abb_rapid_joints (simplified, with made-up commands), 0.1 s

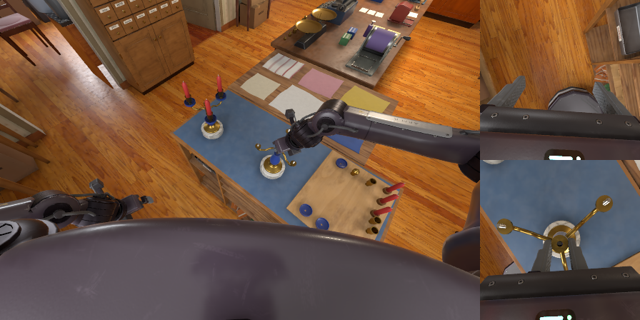R joints 78 46 -99 106 -53 -25 -64, 510 -126 959, 35 17 -92, 44 -90 0, 26. L joints 49 107 -105 137 -25 -40 -48, 233 394 922, 25 18 -95, 57 -82 -1, 110. Torso joints 847. Base. Camera 120 6 1540, 48 4 -88, 8 -100 0
T_ROB_R: MoveAbsJ [77.8,46.1,-99.3,105.8,-53.2,-24.7,-64.4], v10, fine, tool0;
T_ROB_R: g_MoveTo 25.7;
T_ROB_L: MoveAbsJ [49.1,107.5,-104.7,137.1,-25.0,-40.0,-48.0], v10, fine, tool0;
T_ROB_L: g_MoveTo 110.0;
Set_torso [847.3];
Set_base [0.0,0.0,0.0];

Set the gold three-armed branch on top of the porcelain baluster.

T_ROB_R: MoveAbsJ [77.2,46.0,-99.5,105.4,-52.5,-24.9,-65.0], v30, fine, tool0;
T_ROB_R: g_MoveTo 19.8;
T_ROB_L: MoveAbsJ [49.1,107.5,-104.8,137.1,-25.0,-40.0,-48.0], v10, fine, tool0;
